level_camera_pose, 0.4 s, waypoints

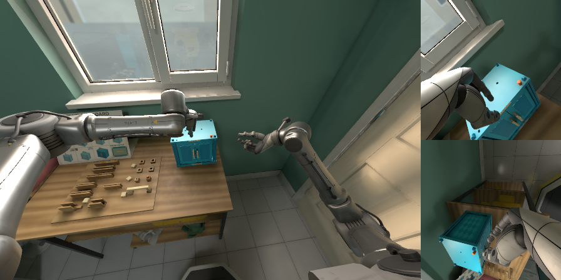R 146 441 496, -89 3 46, 3 100 -2, 7, tips 16 33 134, 17 68 136, 7 47 80, -11 43 71. L -85 422 520, 1 100 2, -15 2 -99, 13, tips 15 -30 134, 16 -71 136, 7 -47 81, -11 -44 72. Base. Head -7 42. Camera 697, 0 68 74, 100 0 0
R536610374411503546503600498007t500500500i500500500m500500500r500500500 L479605380501600502485502401013t500500500i500500500m500500500r500500500 B500500500 E500500

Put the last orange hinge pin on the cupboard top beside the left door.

R536610374411504546503600498008i500501500 L444612366500600503493503400013t500499500i500499500
